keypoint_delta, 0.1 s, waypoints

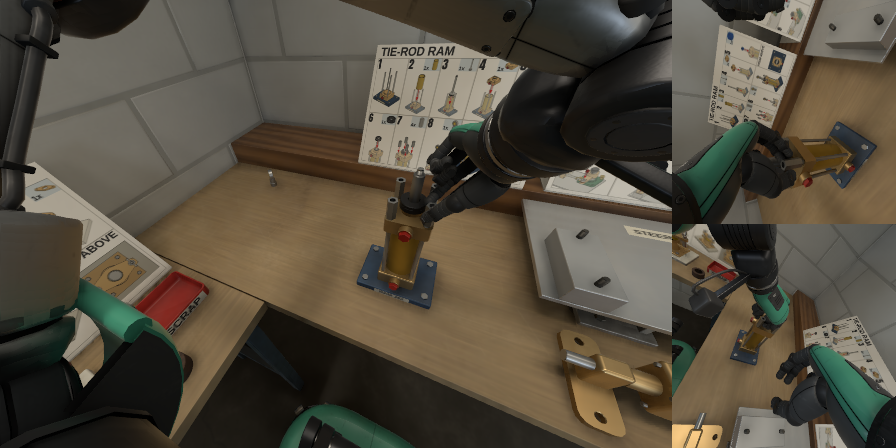R 316 136 176, 1 100 1, -73 0 69, 26, tips 14 26 124, 24 67 125, 6 67 125, -10 40 66, -21 39 59. L 119 210 231, -43 87 22, -57 -8 -82, 17, tips 15 -31 124, 24 -63 126, 6 -63 126, -10 -40 62, -21 -40 57. Base. Head 24 36. Camera 1257, -5 71 71, 100 7 0

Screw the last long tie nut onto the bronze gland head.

R499500501500500498500500498t500500500r500499500l500500500 L507501527504500455467497435t500495500i500506499m500506499r500500504l500501502 B500500500 E500496
